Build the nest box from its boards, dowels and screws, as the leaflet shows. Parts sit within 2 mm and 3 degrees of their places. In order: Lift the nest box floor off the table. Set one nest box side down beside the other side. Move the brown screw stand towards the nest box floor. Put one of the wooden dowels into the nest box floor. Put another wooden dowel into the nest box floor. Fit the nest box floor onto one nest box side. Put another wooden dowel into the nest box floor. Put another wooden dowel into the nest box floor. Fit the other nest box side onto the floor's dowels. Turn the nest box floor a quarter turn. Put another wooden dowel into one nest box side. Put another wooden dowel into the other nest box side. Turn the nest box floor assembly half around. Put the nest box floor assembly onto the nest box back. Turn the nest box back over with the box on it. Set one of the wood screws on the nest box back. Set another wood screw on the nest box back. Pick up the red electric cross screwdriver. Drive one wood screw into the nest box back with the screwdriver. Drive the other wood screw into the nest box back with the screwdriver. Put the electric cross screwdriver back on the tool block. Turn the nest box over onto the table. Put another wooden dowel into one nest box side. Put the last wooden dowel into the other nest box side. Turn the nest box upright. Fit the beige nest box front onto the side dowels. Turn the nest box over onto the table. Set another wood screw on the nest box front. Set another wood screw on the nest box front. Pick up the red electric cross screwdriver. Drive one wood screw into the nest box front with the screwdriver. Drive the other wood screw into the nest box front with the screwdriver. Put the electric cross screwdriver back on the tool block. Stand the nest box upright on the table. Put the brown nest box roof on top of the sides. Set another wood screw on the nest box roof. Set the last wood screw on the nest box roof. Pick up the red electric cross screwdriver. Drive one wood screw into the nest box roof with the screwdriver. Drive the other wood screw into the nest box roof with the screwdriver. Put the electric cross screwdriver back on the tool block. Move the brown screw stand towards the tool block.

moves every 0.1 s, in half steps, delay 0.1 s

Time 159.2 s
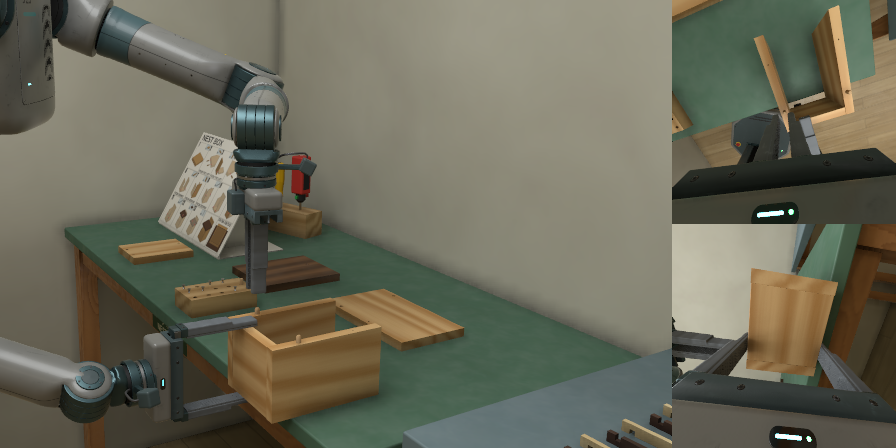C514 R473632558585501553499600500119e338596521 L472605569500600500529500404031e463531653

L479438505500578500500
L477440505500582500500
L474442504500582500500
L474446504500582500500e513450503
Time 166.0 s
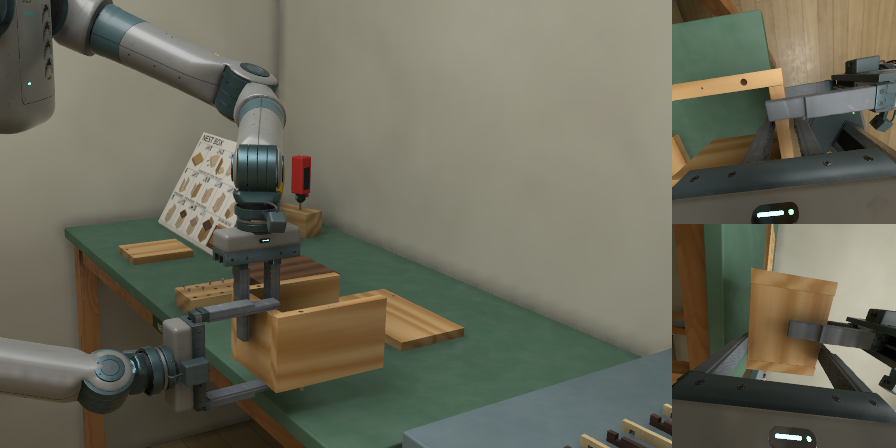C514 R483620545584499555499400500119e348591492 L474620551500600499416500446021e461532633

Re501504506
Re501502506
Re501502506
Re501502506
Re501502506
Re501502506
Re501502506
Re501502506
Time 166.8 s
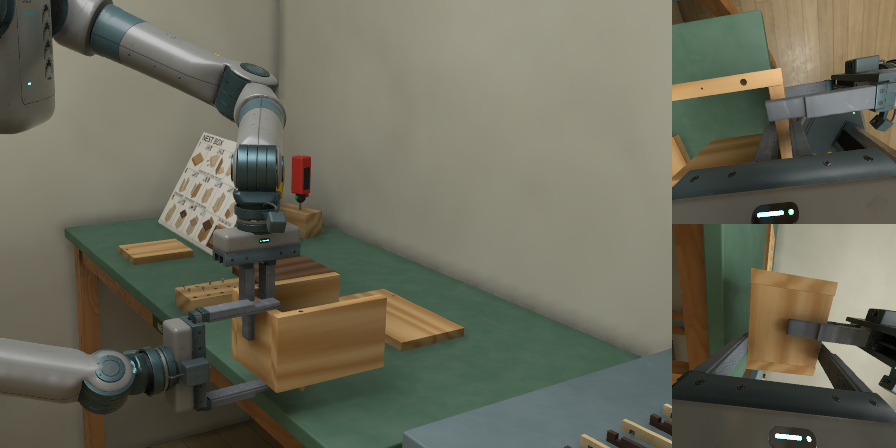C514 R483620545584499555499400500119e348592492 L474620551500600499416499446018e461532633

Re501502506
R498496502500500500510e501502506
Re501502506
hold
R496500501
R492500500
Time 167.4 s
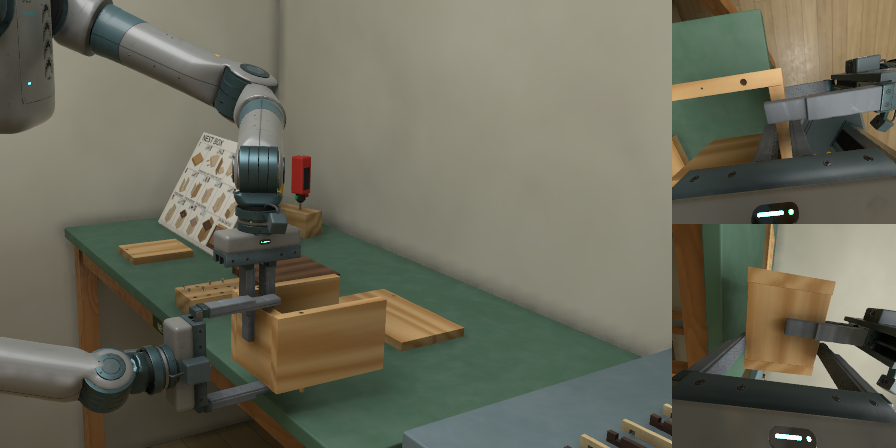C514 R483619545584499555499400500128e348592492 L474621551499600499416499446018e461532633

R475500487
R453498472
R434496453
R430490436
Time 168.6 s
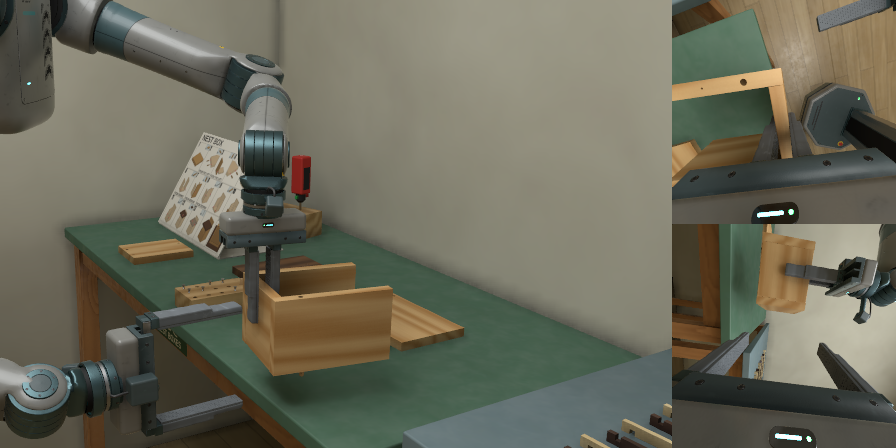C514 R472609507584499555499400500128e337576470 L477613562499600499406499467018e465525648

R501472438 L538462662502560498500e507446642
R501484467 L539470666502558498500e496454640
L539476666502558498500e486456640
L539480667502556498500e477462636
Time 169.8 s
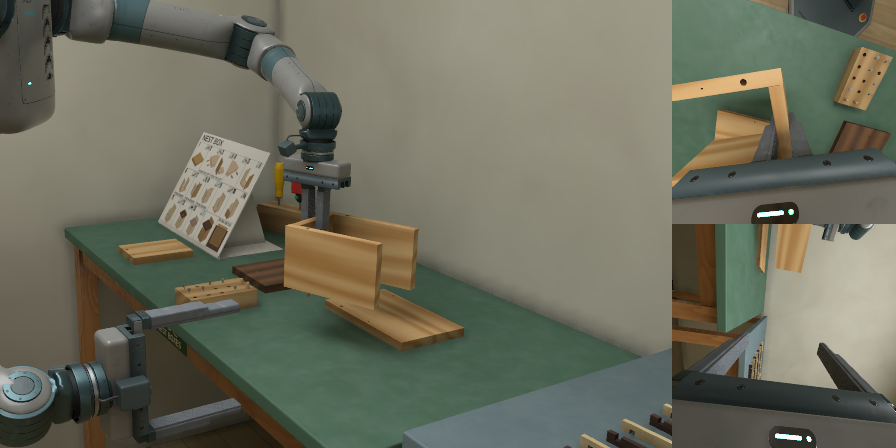C514 R473605497584499555499400500128e337573466 L496607638499600500419499559018e453510705

L524534607499552496500
L516536572500542498500
L507526539499528496500
L504512518
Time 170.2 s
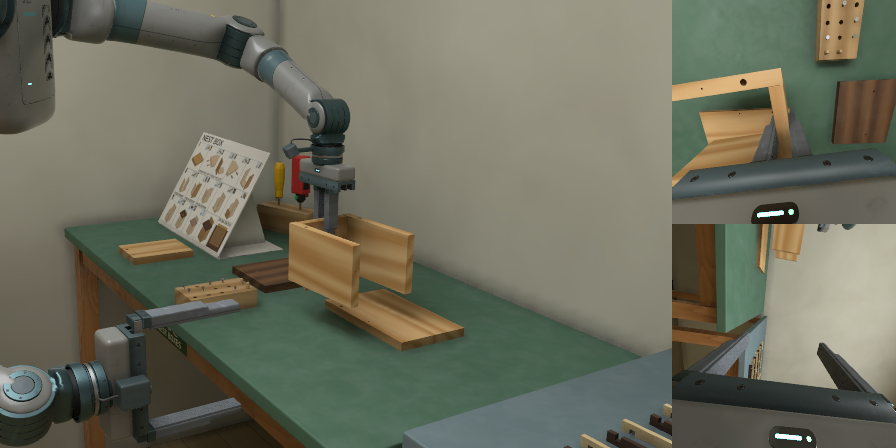C514 R473605497584499555499400500128e337573466 L501614658500600500442499581018e447512714

hold
hold
R496498501
hold
L498494500496500501500
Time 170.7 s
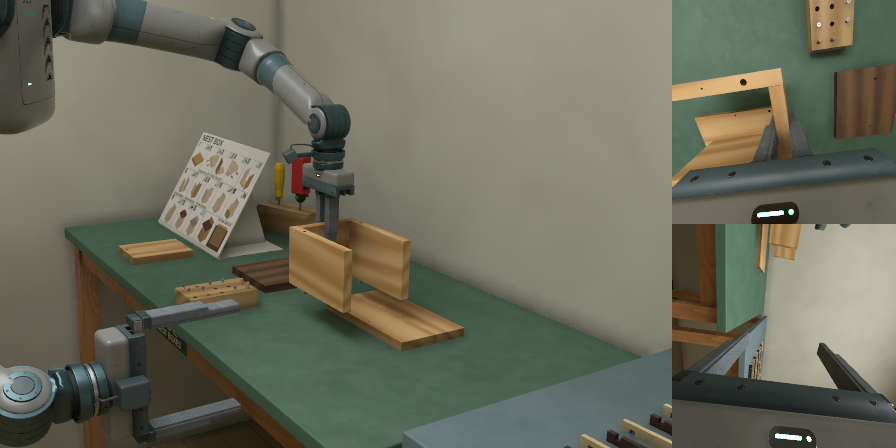C514 R473605497584499555499400500128e337573466 L501615659501600501445500584018e447512714

hold
R496498501
L498494498
R497498503
hold
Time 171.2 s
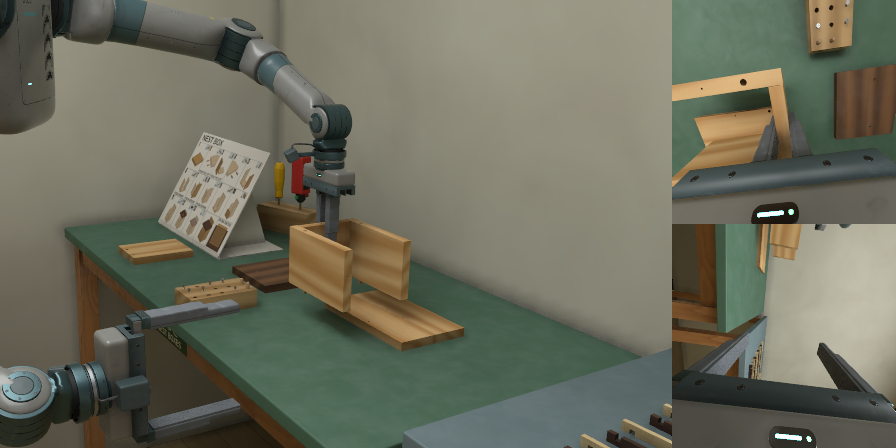C514 R473605497584499555499400500128e337573466 L501615659500600500445500584018e447512714

L498494498498502498500
hold
R498498500
L510498508
L533504521
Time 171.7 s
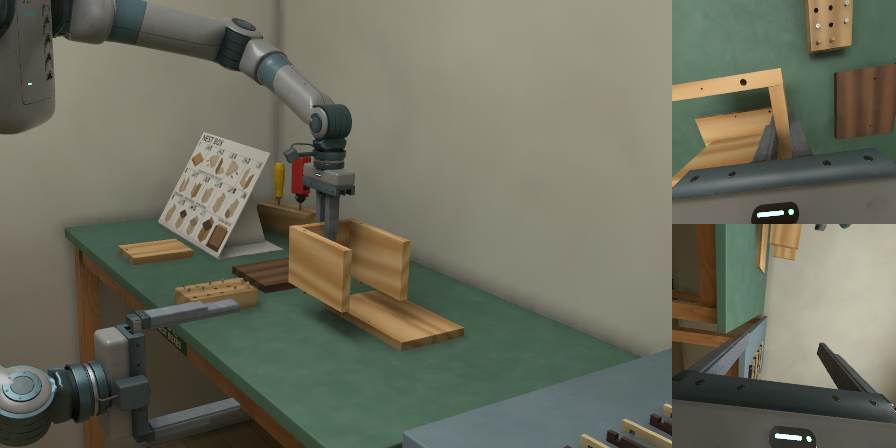C514 R473605497584499555499400500128e337573466 L501615659500600500446500584018e447512714

L557510535
L573514543
L578516546497500497500e521516467
L576518547
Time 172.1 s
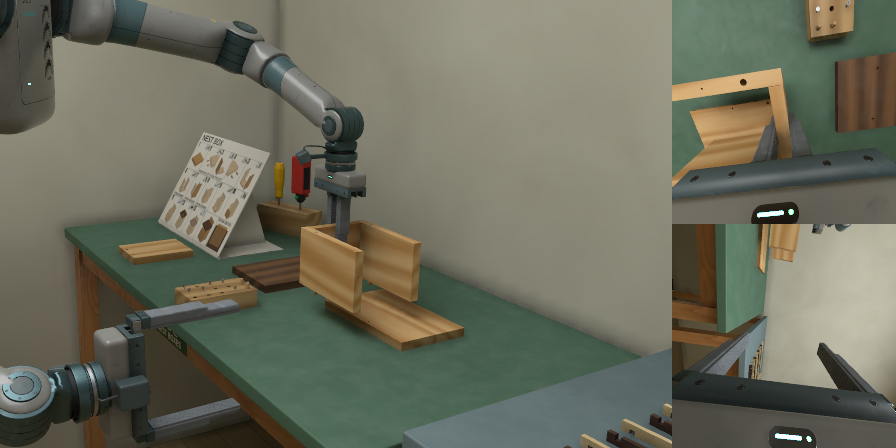C514 R473605497584499555499400500128e337573466 L509617663499600500446500584018e448514712

L562522540
L539528526
L520530514
L507528505
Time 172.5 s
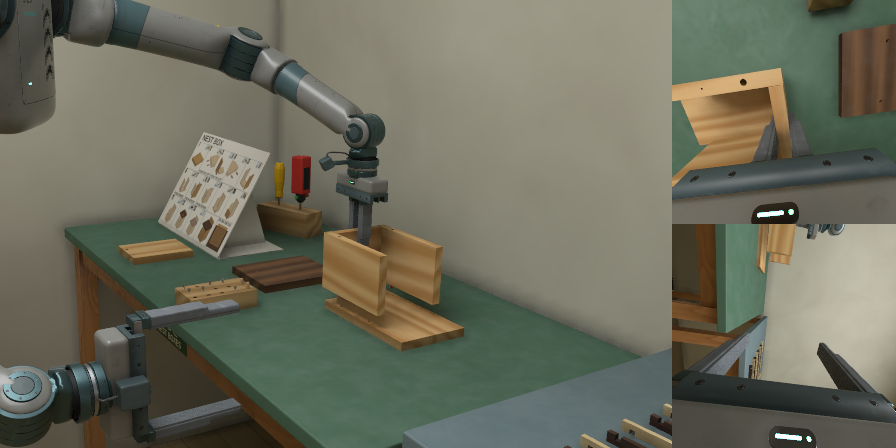C514 R473605497584499555499400500128e337573466 L520622670500600500446500584018e451518705

L500522502
L498520498
L498514498
hold
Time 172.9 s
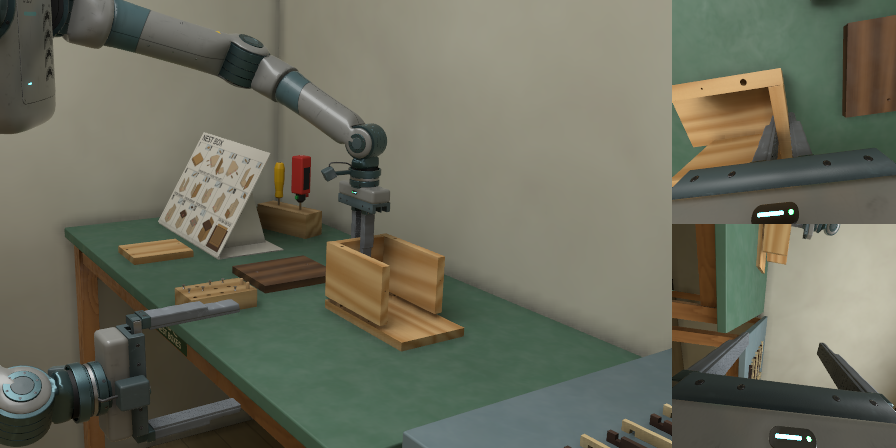C514 R472605497584499555499400500128e337573466 L521626671500600500446500584018e451521704

hold
hold
L498514498
L498522498
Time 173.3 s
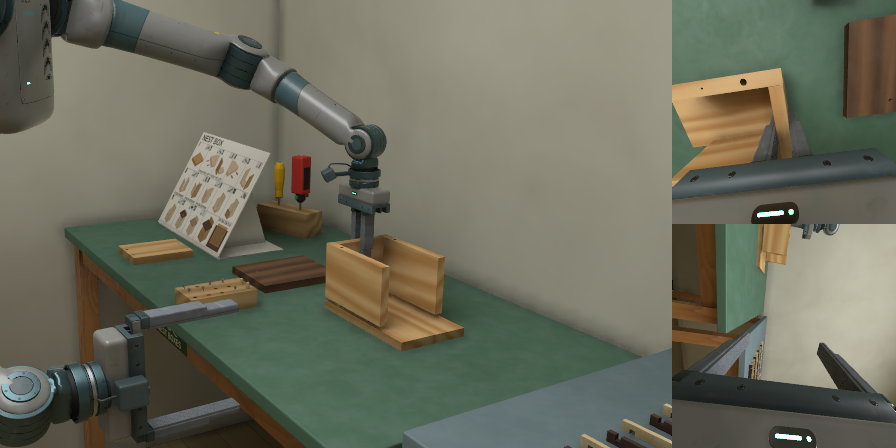C514 R472605497584499555499400500128e337573466 L521627671500600500446501584018e451521704

L498528498
L498534498
L498542498
L498546498
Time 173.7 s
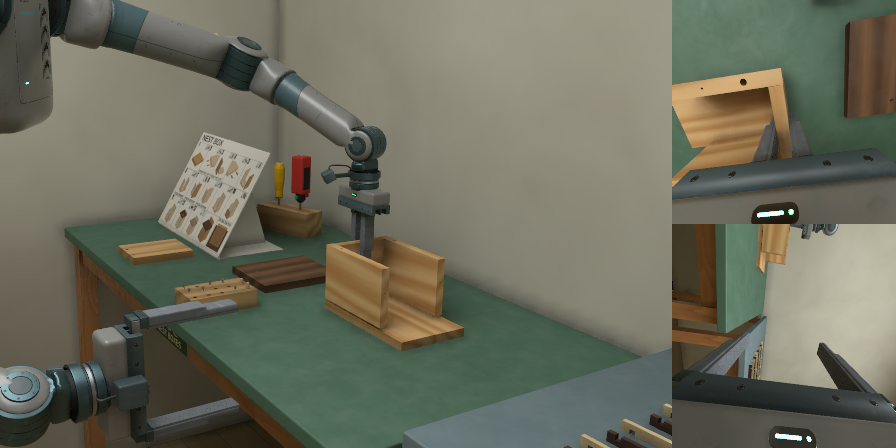C514 R472605497584499555499400500128e338573466 L521628671500600499446501584018e452523702

L498546500
hold
hold
hold
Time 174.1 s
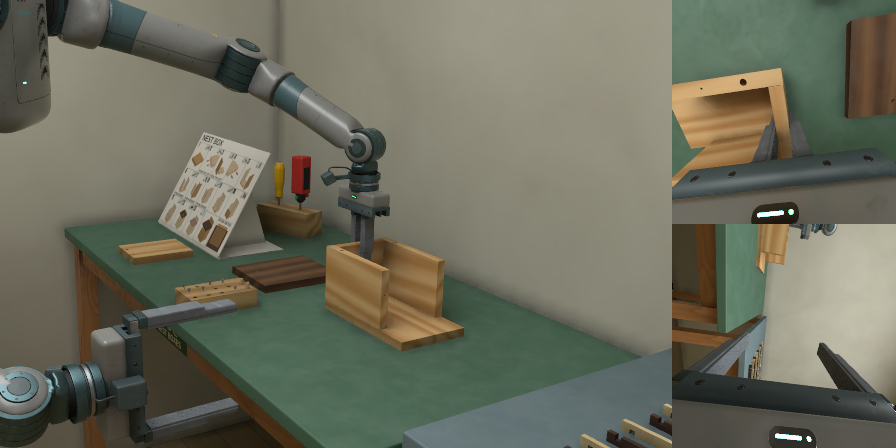C514 R472605497584499555499400500128e338573466 L521628671501600500446501584018e452524702

L496540499
hold
hold
L496522499
L496504499
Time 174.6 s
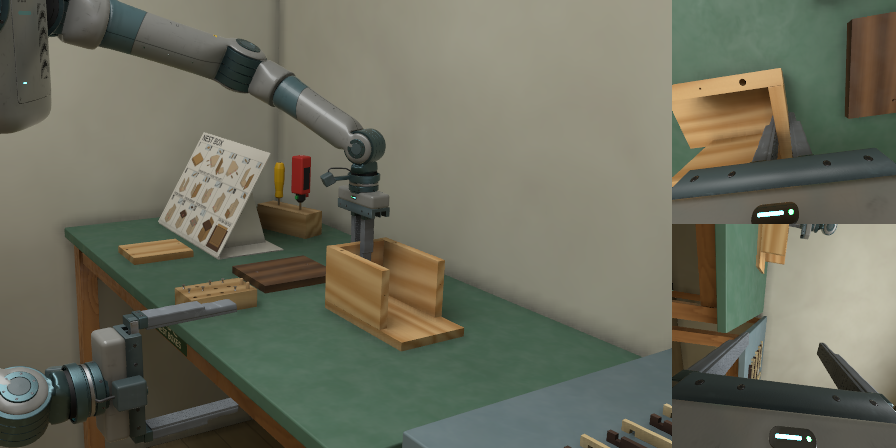C514 R472605497584499555499400500128e338573466 L521629671501600500446501584018e452524702

L496484499
R500498502 L495466497e504474509
L497448497496502501500e507466511
L495436497
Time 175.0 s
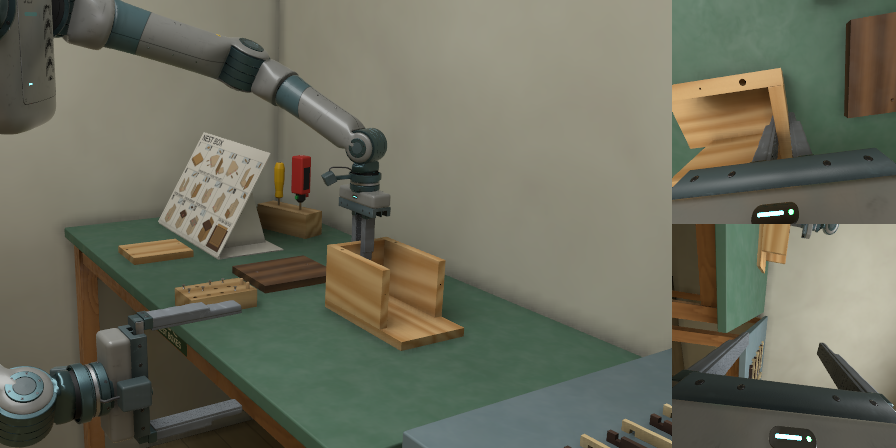C514 R473605497584499555499400500128e337573466 L521627671499600501447498585018e452520703

L497448497
L496468499
L498482498
hold
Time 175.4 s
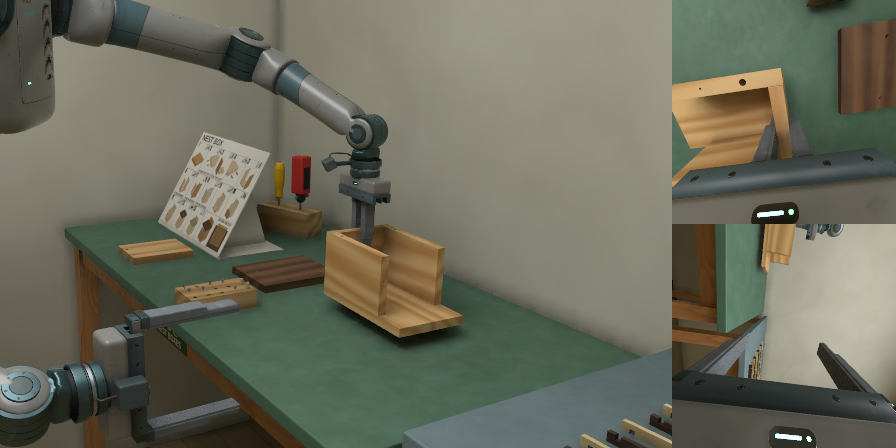C514 R472605497584499555499400500128e337573466 L520621671499600501447499585018e452517705

hold
hold
L498492498493500495500
hold
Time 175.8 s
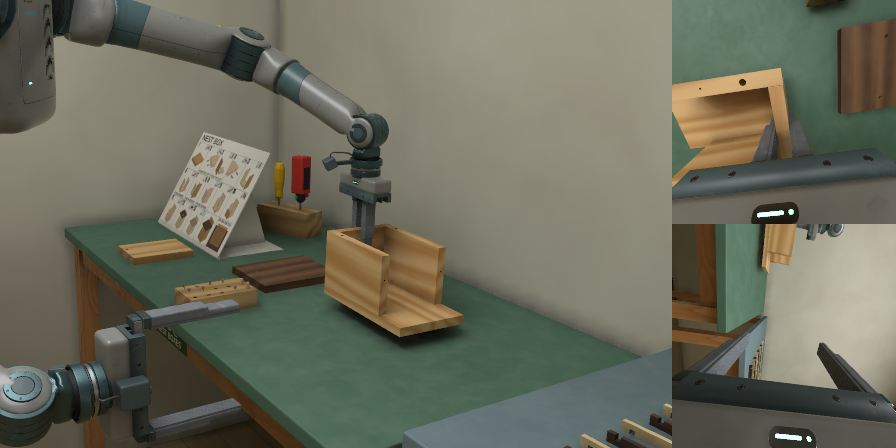C514 R473605497584499555499400500128e337573466 L521620671499600501447499585018e452517705

B499506498
B496517495
B494529491
B492540488
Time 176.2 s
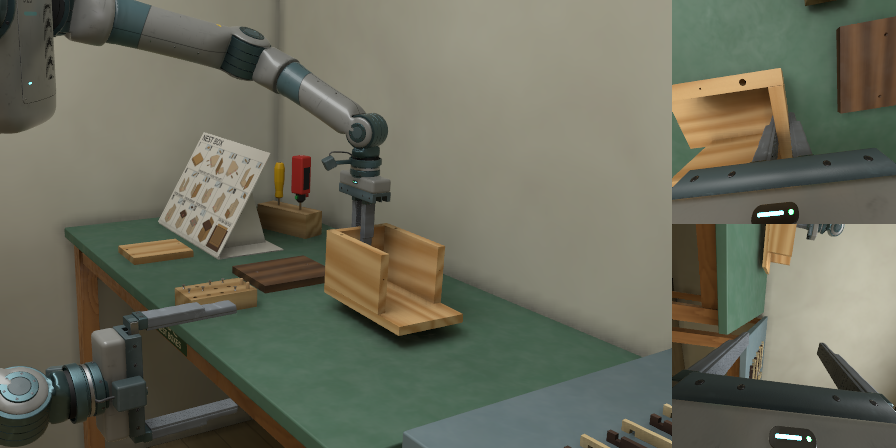C514 R470605500584499554499400499128e334573472 L520620673500600501448499586018e451517710

B490550485
B488558483
B487562481
B487564480
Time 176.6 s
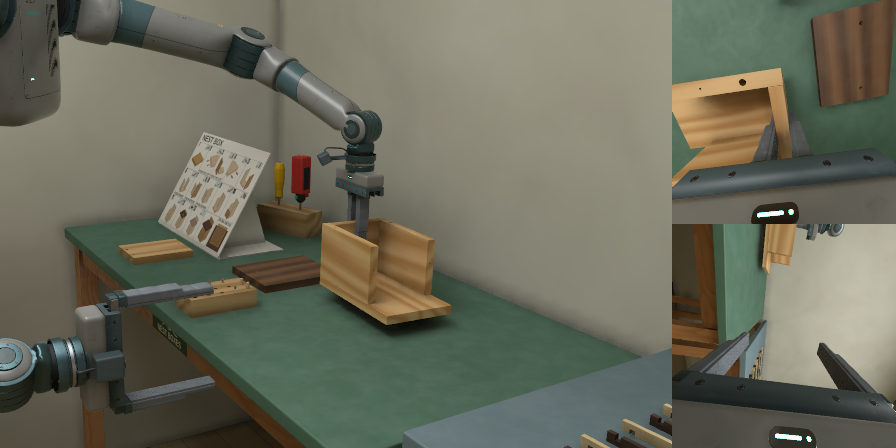C514 R461605516587499550499400500128e325573489 L518621687500600500452500588018e451517723

B487565479
B488563480
B489559482
B490552484
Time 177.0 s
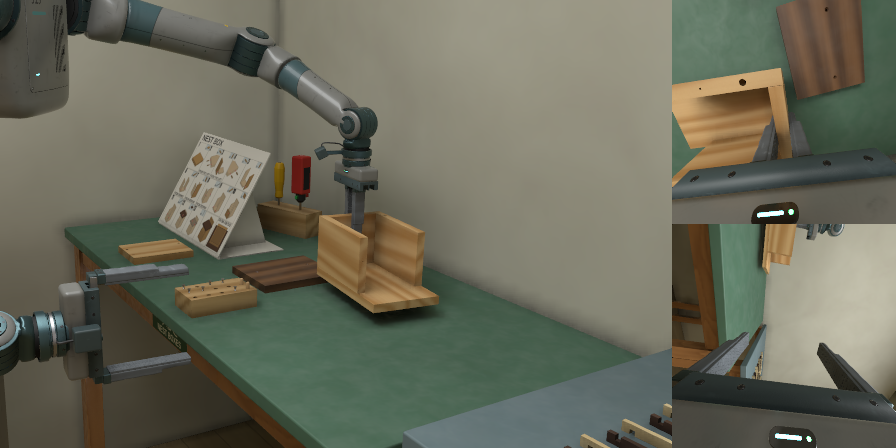C514 R449605536589499545499400500128e313573518 L517621703500600500457500590018e452517743

B491543486
B493533490
B495522494
hold
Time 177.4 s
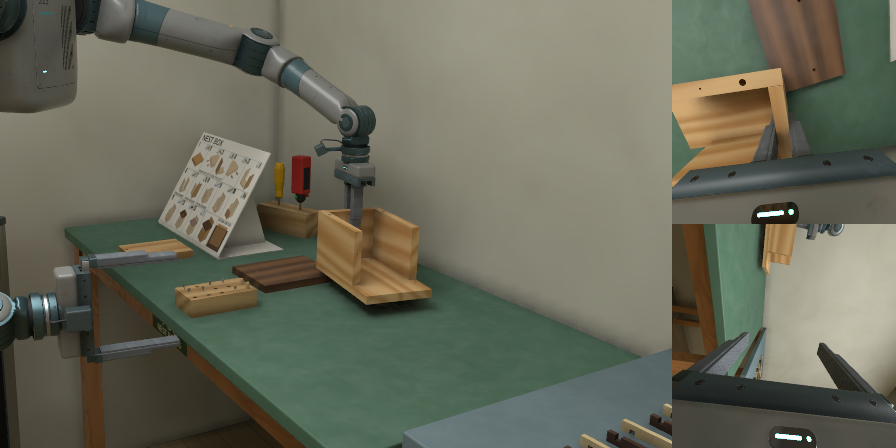C514 R443605551591499541499400500128e304573540 L517621715500600500460500592018e454517760

hold
hold
hold
hold
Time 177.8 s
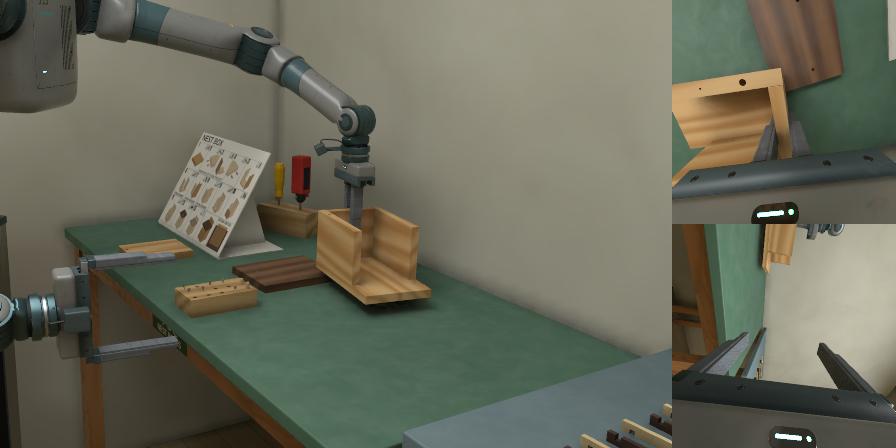C514 R443605550591499541499400500128e304573540 L517621714500600500461500592018e454517759

hold
hold
hold
hold
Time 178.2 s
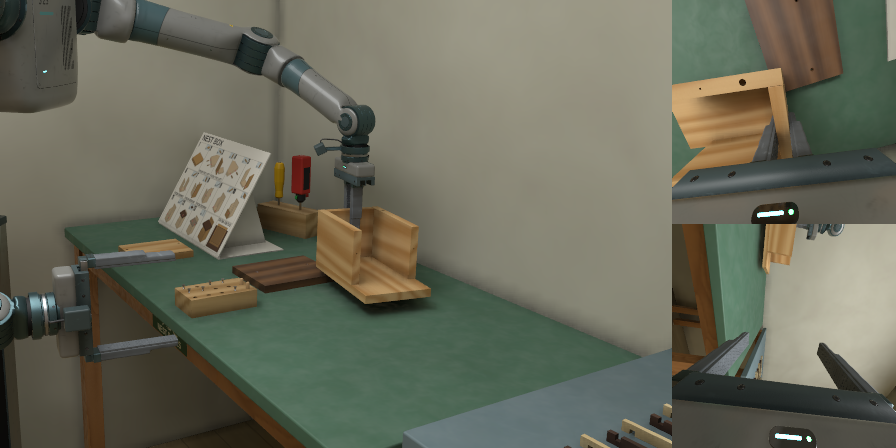C514 R443605551591499541499400500128e304573540 L516621715500600500460500592018e453517760

hold
L496492501
hold
R495494505 L496488499493502497500
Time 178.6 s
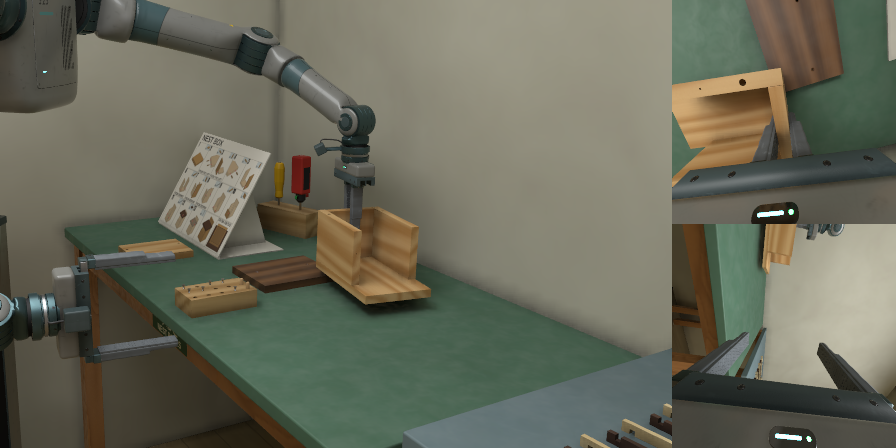C514 R443605550591499541499400500128e304573541 L516621715500600500460500592018e453517760

R484482518500498500500 L493474487493512497500
R469476538500494500500 L485458469495524497500
R447492565500492500500 L472448439495536497500
R431518587500490500478 L457446409495546497500
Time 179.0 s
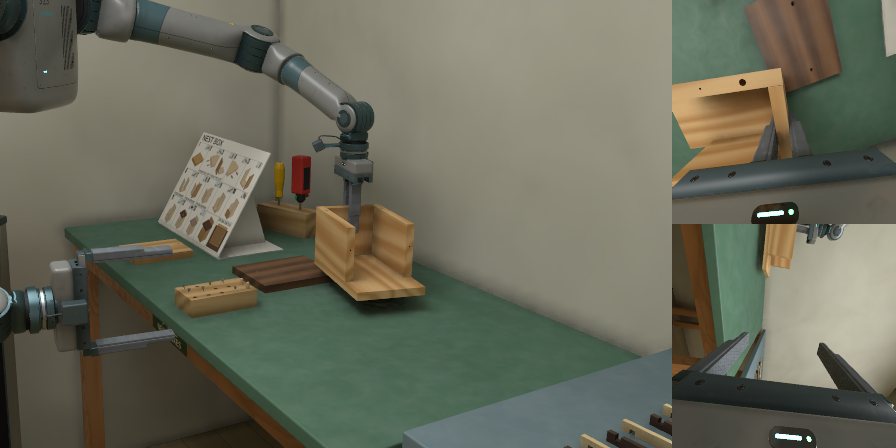C514 R439603555590499543499400500128e300571541 L515617711500600500470500595018e454514761

R420550600500490500500 L445452383494552499500e523478458
R418570602500490500461e461522572 L438460368494554499500e525482445
R422586599500490500500e469536591 L434470361494554499500
R425600596500490500483e477542591 L433476357494554499500
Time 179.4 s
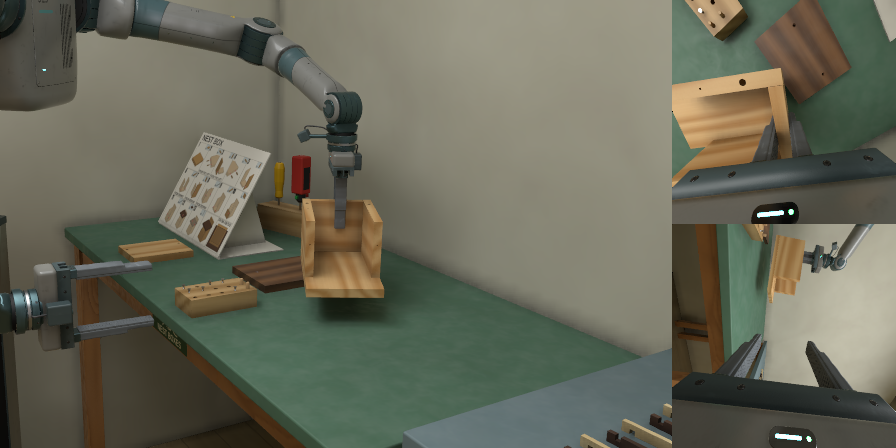C514 R427613571588500548500400500084e293574552 L506611692501600501500499600018e457511753

R432604589500490500500e491540582 L431480355494554499500
R439606577500490502479e505536567 L431484354494552499500
R455596557500492502500e519532547 L431490354494552499500
R470582539 L431494354494552501500
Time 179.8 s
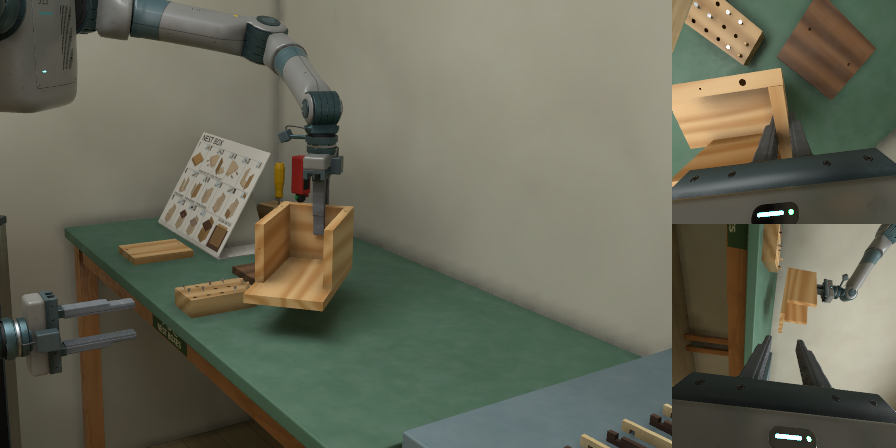C514 R418628583586500552500400500046e291579563 L497610671502600501526499596018e460510743

R484552520500496500500 L431500354493552504500
R492526510 L431506355493552506500
L432510357493554504500
L432516361495554503500e496526372
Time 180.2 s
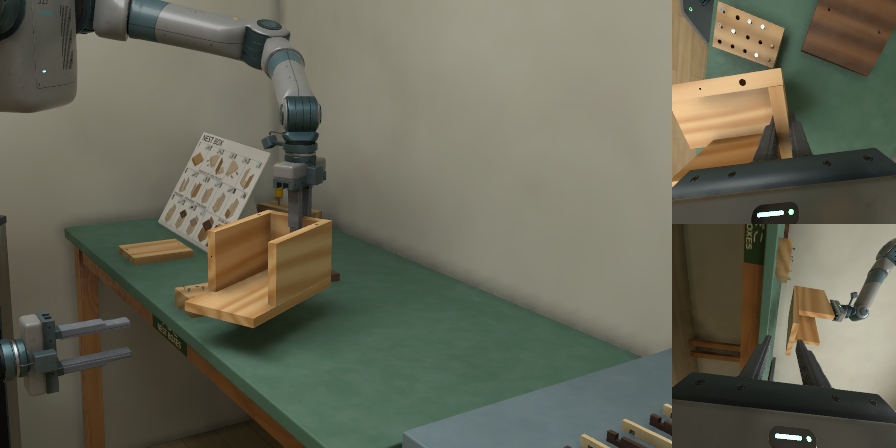C514 R415636586585499553500400499046e294582567 L485611645501600500557499582018e462513721

R498498502 L435524371495554503500e491528375
L444530387495552503500e486532388
L455536418493546504500
L470534447493536504500
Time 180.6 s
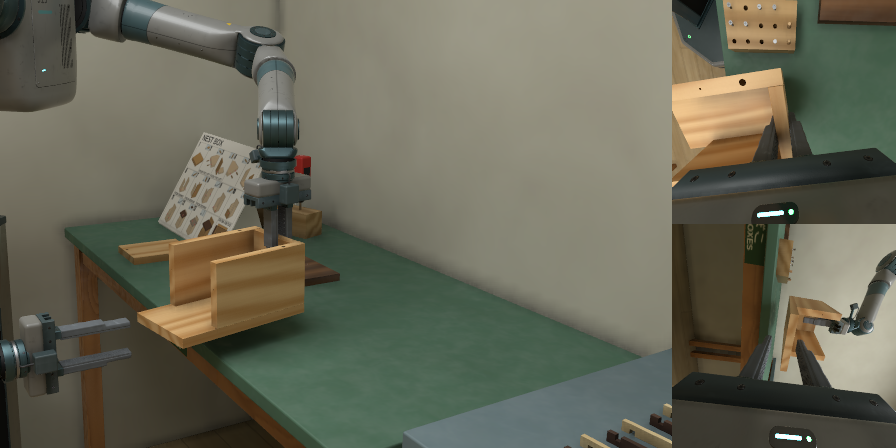C514 R415636586584500553500400499046e295582567 L477616627501600501577499564018e461516706

L482522475
L490510490495510505500
hold
hold
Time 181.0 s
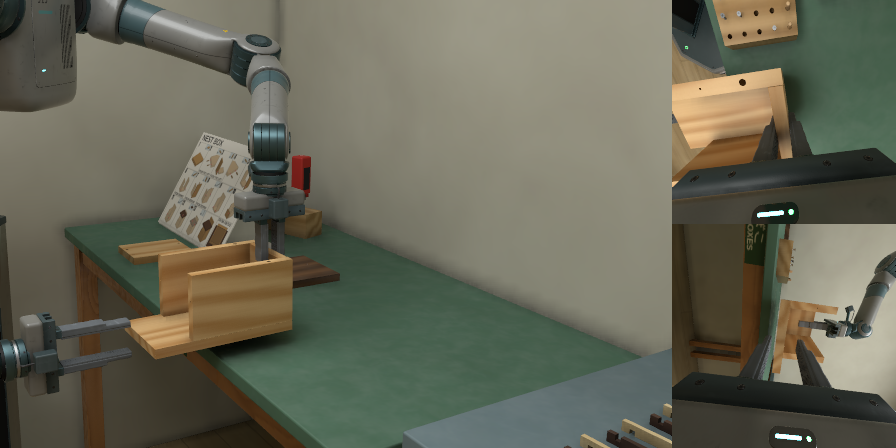C514 R415636586584500554500400499046e295582567 L475621622501600499584500554018e459520700

L496492501499500506500
hold
hold
L497490503497500507500
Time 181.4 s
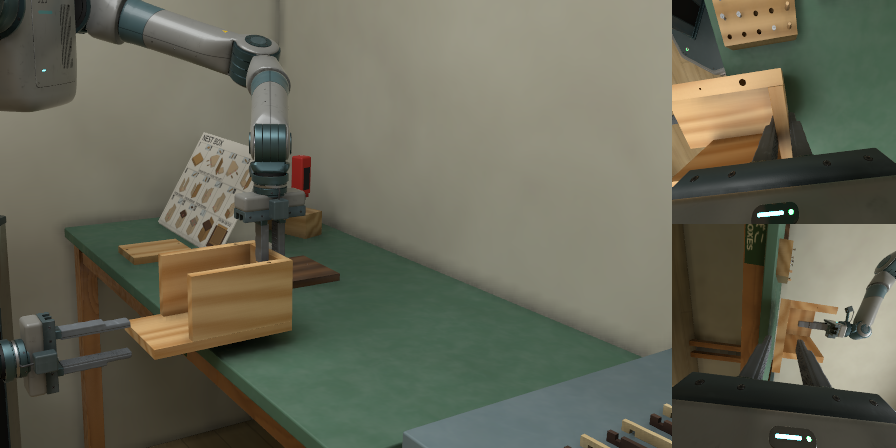C514 R415636586584500553500400499046e295582567 L475621622501600500584500554018e459521699

hold
hold
L494492501
L494492501499500504500
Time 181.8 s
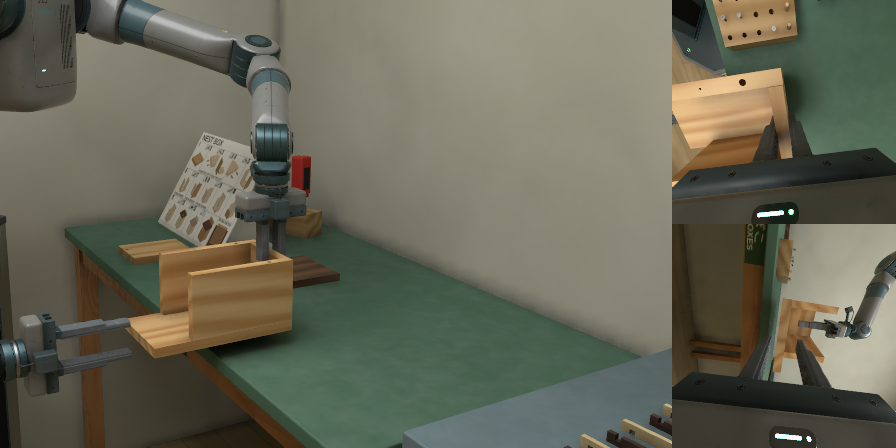C514 R415636586584500553500400499046e295582567 L475621622500600500584500554018e459521699

R503500505
R520504516
R542506532 L496492501497500507500
R561506544
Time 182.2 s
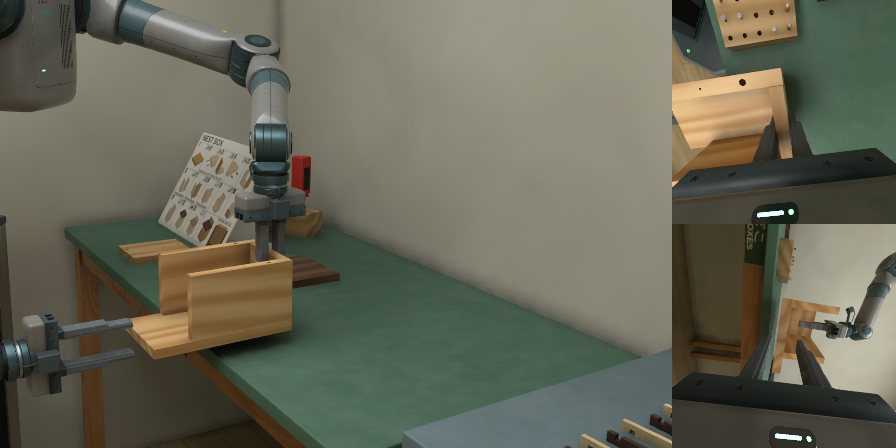C514 R417637587584500553500400499046e295583568 L475621622500600500584499554018e459520699

R573502551
R580500554
R582496554
R578498554
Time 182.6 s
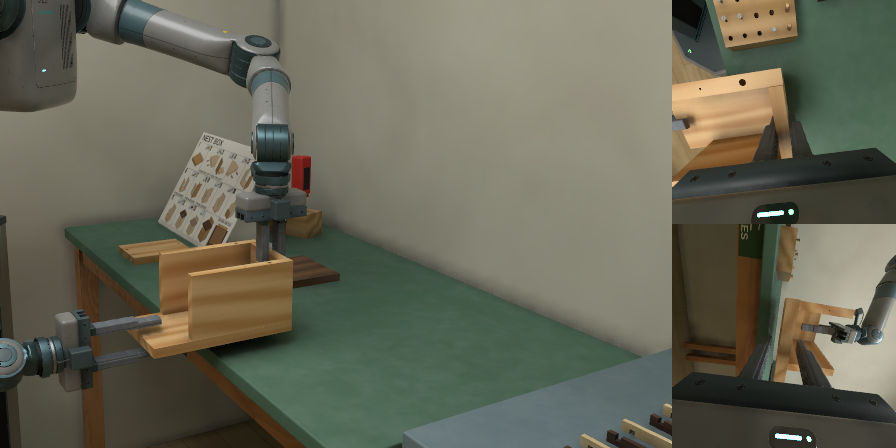C514 R430638596584499554500400499046e305588571 L475621622499600500584500554018e459521699

R572498550
R558498540
R544496531
R525498519
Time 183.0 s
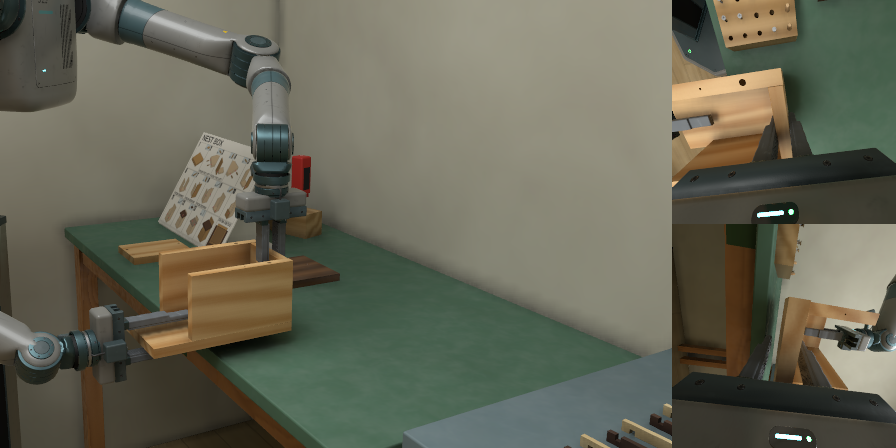C514 R441638603584500554500400499046e312592574 L475621622499600500584500554018e459521699

hold
hold
hold
R498498502500500500460
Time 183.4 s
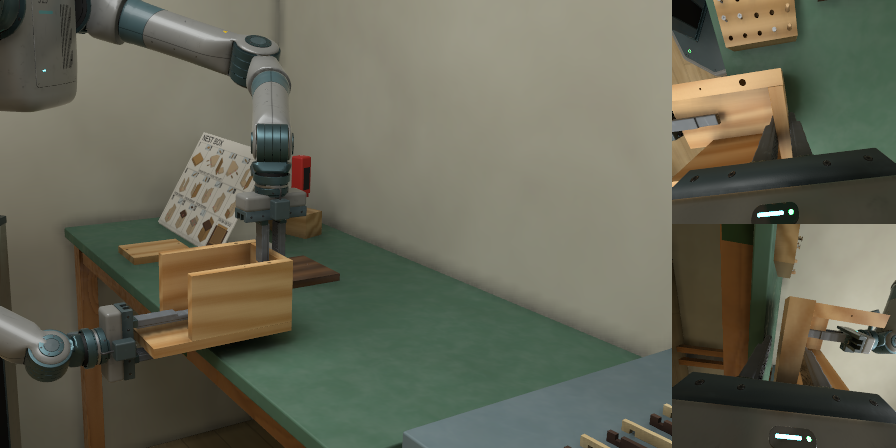C514 R443638604584500553500400499046e314593574 L475621622499600500584500554018e459521699

R498496502500500500460
R498496502500500500472
hold
hold
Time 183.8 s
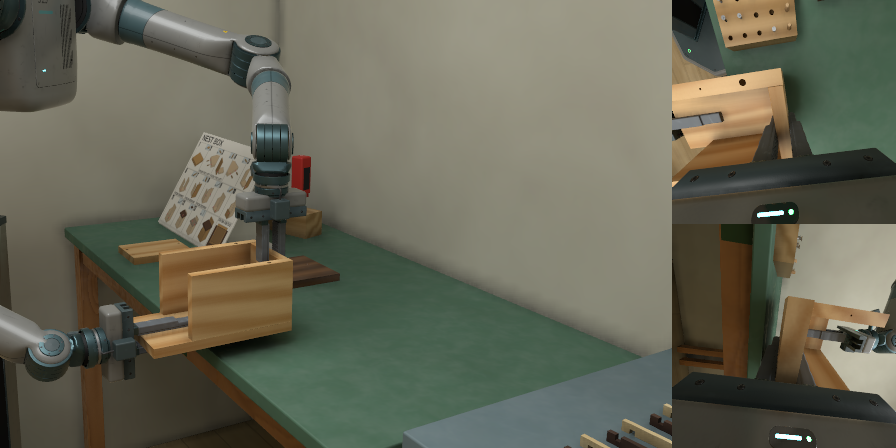C514 R443638604585500553500400499018e314592574 L475621622500600500584500554018e459521699

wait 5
L496498501500500500522
hold
hold
hold
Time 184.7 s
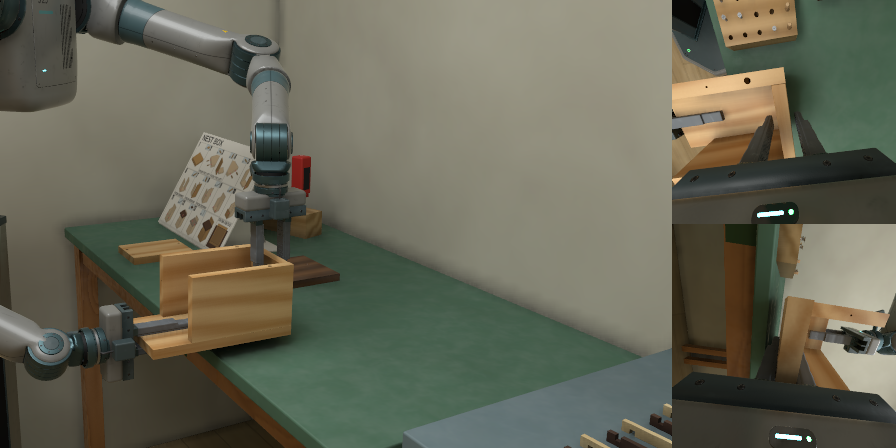C514 R443639604585503553503400501018e313592573 L475621622500600500584500553040e459520699

L497492505
R501490504 L497464505
L497434503
L498408500
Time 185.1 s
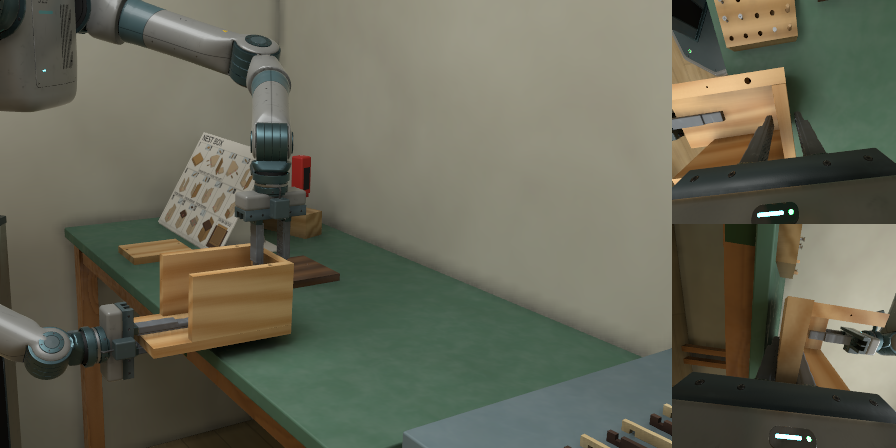C514 R443638604585502553502400501018e313592573 L474620622499600500584500554040e459520699

L496396501500496500500
L497396503500482500500e514434509
R500490500501500494500 L493400504500464500500
R505478495489500488500 L490412508502444500500
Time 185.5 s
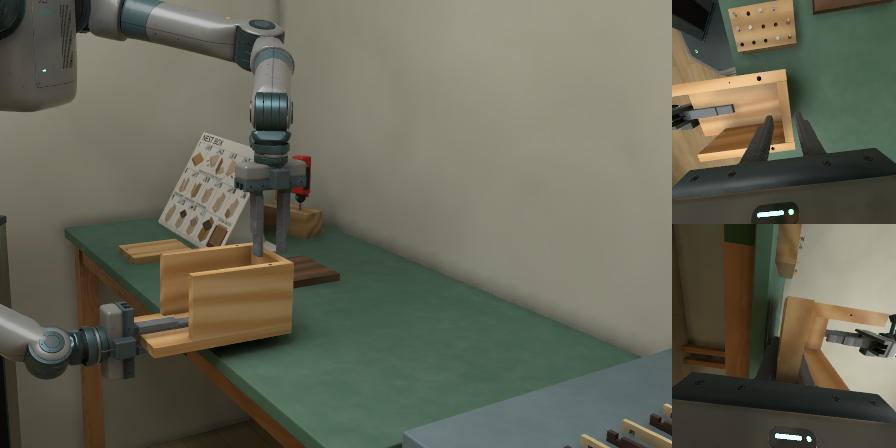C514 R443638604584502553502400501018e313592573 L474604621500600500583500556040e461511702

R512464487474500477500 L484424512502430500500
R522454479458498466500 L480438513500424500500
R529450473445498455500 L477450515500420500497
R534450468438500450500 L475458518500420500500e504474518
